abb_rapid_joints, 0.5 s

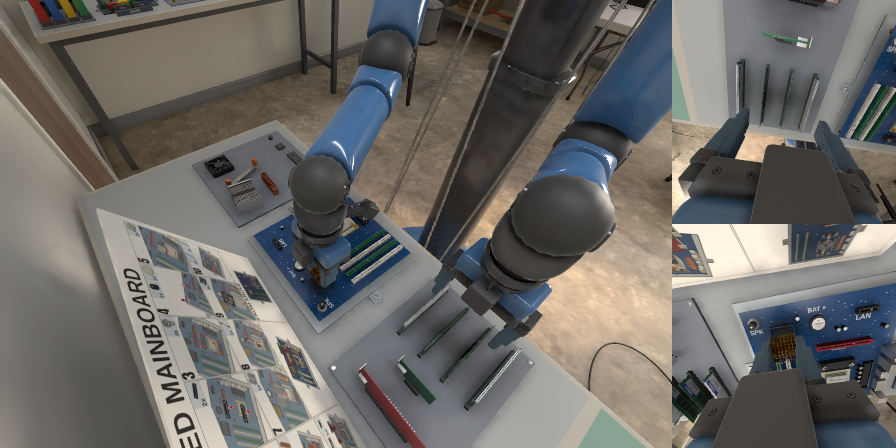R joints -31 25 67 0 -92 31, 512 43 60, 0 0 -100, 0 -100 0, 33. L joints 8 -3 116 0 -113 -8, 399 262 126, 0 0 -100, 0 -100 0, 94. Torso joints 786. Base. Camera 675 271 556, -40 -47 -78, -78 62 3
T_ROB_R: MoveAbsJ [-30.9,24.7,67.1,-0.1,-92.1,30.8], vmax, fine, tool0;
T_ROB_R: g_MoveTo 32.6;
T_ROB_L: MoveAbsJ [8.2,-3.4,116.3,0.0,-112.9,-8.2], vmax, fine, tool0;
T_ROB_L: g_MoveTo 94.0;
Set_torso [786.3];
Set_base [0.0,0.0,0.0];

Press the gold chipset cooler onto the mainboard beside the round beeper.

T_ROB_R: MoveAbsJ [-31.0,25.2,63.4,0.0,-88.6,30.8], vmax, fine, tool0;
T_ROB_R: g_MoveTo 0.0;
Set_base [-0.1,0.0,0.0];
